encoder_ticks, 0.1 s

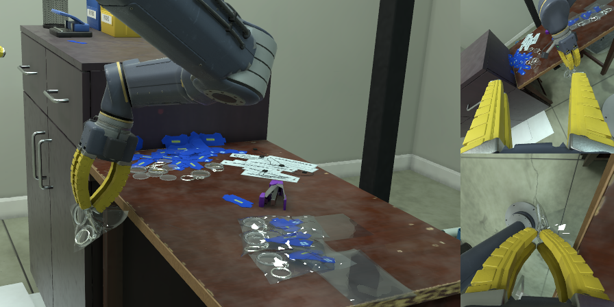R joints 61 6 -93 75 -124 88 -17, 490 93 0, -27 15 -95, 82 -48 -31, 2. L joints 22 82 -60 137 0 -23 -127, 448 288 219, 70 -54 -46, -70 -62 -35, 110. Camera -325 -728 450, 81 51 -28, 55 -84 5
2743,2115,985,2899,633,3048,1854,2,2293,2980,1371,3602,2042,1781,604,110

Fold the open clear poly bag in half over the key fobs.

2739,2116,987,2886,636,3041,1844,5,2293,2980,1371,3602,2043,1780,604,110
